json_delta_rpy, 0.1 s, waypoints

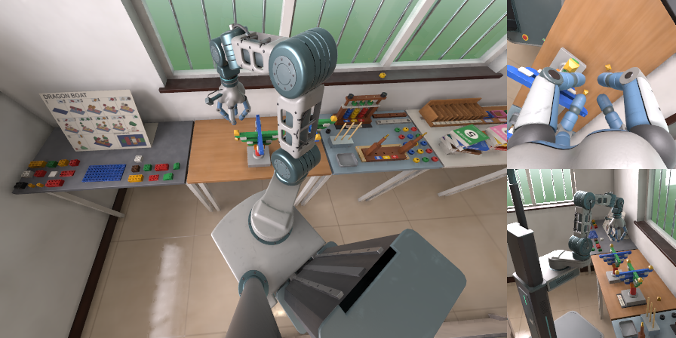R 481 -135 1004, 1 -1 -100, 79 -62 1, 35, tips 0 -27 157, 27 0 158, 0 27 157, -27 0 158. Base. Head -36 61. Camera -7 124 1531, 39 -29 -88, -59 -80 0

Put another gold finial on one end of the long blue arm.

{"arm": {"position": {"x": 54.8, "y": -28.5, "z": -78.3}, "rotation": {"roll": 0.4, "pitch": 0.0, "yaw": -11.9}, "grip": 0.21, "thumb": {"thumb_x": 0.0, "thumb_y": -0.1, "thumb_z": -0.9}, "index": {"index_x": 0.3, "index_y": 0.0, "index_z": -0.9}, "middle": {"middle_x": 0.0, "middle_y": 0.2, "middle_z": 0.6}, "ring": {"ring_x": 0.3, "ring_y": 0.0, "ring_z": -0.9}}, "head": {"pan": 0.5, "tilt": 0.0}}
